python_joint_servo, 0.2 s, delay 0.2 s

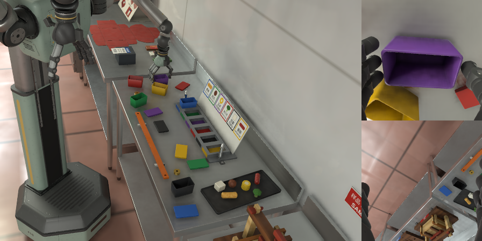R joints -15 146 35 101 -84 54 41, 455 -310 549, 0 0 -100, 0 100 0, 126, tips 0 -75 145, 23 74 147, 0 74 147, -23 74 147. L joints 92 103 -126 102 -57 -8 -38, 251 595 48, 0 0 -100, 58 82 0, 97, tips 0 58 145, 23 -57 147, 0 -57 147, -23 -57 147. Torso joints 821. Base. Camera 1215 -1037 1101, -36 73 -58, 86 50 11
right.servo_j([-0.257, 2.557, 0.614, 1.768, -1.462, 0.945, 0.708])
right.gripper.move(0.126)
right.move_thumb(0.000, -0.075, 0.145)
right.move_index(0.023, 0.074, 0.147)
right.move_middle(0.000, 0.074, 0.147)
right.move_ring(-0.023, 0.074, 0.147)
left.servo_j([1.611, 1.806, -2.203, 1.786, -0.988, -0.133, -0.672])
left.gripper.move(0.097)
left.move_thumb(0.000, 0.058, 0.145)
left.move_index(0.023, -0.057, 0.147)
left.move_middle(0.000, -0.057, 0.147)
left.move_ring(-0.023, -0.057, 0.147)
torso.move(0.821)
base.move(0.000, 0.000, 0.000)

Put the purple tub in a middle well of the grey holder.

left.servo_j([1.611, 1.807, -2.202, 1.787, -0.989, -0.133, -0.672])
left.gripper.move(0.078)
left.move_thumb(0.000, 0.047, 0.145)
left.move_index(0.023, -0.046, 0.147)
left.move_middle(0.000, -0.046, 0.147)
left.move_ring(-0.023, -0.046, 0.147)
